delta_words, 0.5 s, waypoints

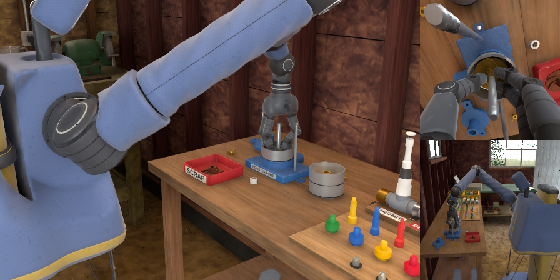R 211 512 1432, 0 100 0, -97 0 -24, 10, tips 0 -17 176, 15 16 178, -15 15 178. Base. Camera 594, -1 32 95, 100 2 0

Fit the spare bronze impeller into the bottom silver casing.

R up 27 away 1 tipaway 0 open 5t500499500i500503500m500503500 B500500500
